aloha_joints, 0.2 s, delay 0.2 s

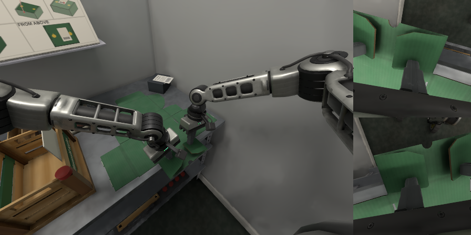R joints 89 33 -117 87 108 -63 19, 432 -138 33, -21 16 -97, -45 86 24, 0. L joints 89 11 -116 101 -105 54 -57, 381 -40 36, 11 -20 -97, -45 86 -23, 0. Torso joints 474. Base. Head -11 45. Camera 121 -17 500, 70 -14 -70, -20 -98 0
[1.549, 0.198, -2.017, 1.764, -1.828, 0.936, -0.986, 0.00, 1.559, 0.572, -2.038, 1.527, 1.878, -1.102, 0.324, 0.00, 0.474, 0.000, 0.000, 0.000, -0.200, 0.779]

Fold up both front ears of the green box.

[1.679, 0.266, -1.942, 1.667, -1.539, 1.092, -1.268, 0.00, 1.708, 0.550, -2.030, 1.536, 1.876, -1.180, 0.384, 0.00, 0.474, 0.000, 0.000, 0.000, -0.201, 0.779]
